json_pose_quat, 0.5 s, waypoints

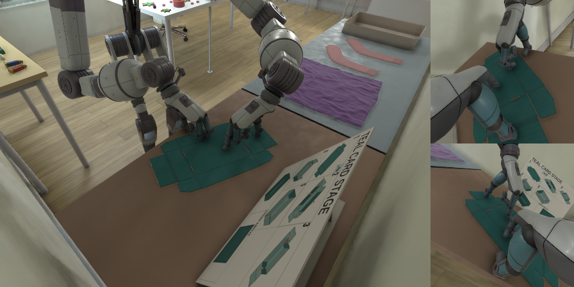R 580 -64 1, 10 3 -99, 96 27 10, 26, tips 24 26 133, 25 90 135, 8 54 93. L 705 49 16, 1 2 -100, 8 100 2, 81, tips 23 9 152, 21 -131 152, 9 -54 93. Base. Camera 1136 -378 596, -57 41 -71, 57 82 2
{"right": {"position": [0.580, -0.064, 0.001], "rotation": [0.030, 0.603, 0.796, 0.041], "gripper": 0.026, "thumb": [0.024, 0.026, 0.133], "index": [0.025, 0.090, 0.135], "middle": [0.008, 0.054, 0.093]}, "left": {"position": [0.705, 0.049, 0.016], "rotation": [0.006, 0.039, 0.999, 0.011], "gripper": 0.081, "thumb": [0.023, 0.009, 0.152], "index": [0.021, -0.131, 0.152], "middle": [0.009, -0.054, 0.093]}, "base": [0.000, 0.000, 0.000]}

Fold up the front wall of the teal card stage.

{"right": {"position": [0.604, -0.068, -0.001], "rotation": [0.025, 0.600, 0.799, 0.042], "gripper": 0.027, "thumb": [0.024, 0.026, 0.134], "index": [0.025, 0.091, 0.135], "middle": [0.009, 0.054, 0.093]}, "left": {"position": [0.705, 0.052, 0.000], "rotation": [0.002, 0.031, 0.999, 0.023], "gripper": 0.077, "thumb": [0.026, 0.007, 0.152], "index": [0.021, -0.131, 0.151], "middle": [0.009, -0.054, 0.092]}}
